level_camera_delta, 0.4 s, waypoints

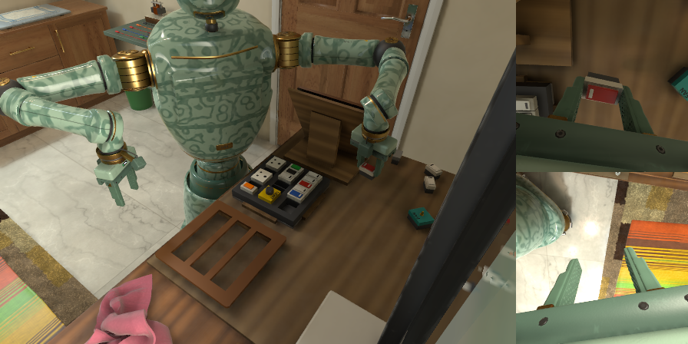R -356 629 674, 0 100 0, -27 0 -96, 57. L 312 618 765, 11 99 11, 68 1 -73, 45. Base. Camera 740, -1 64 77, 100 1 0

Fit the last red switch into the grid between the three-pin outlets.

R500500500500500500500 L410487517505578510490 B500500500
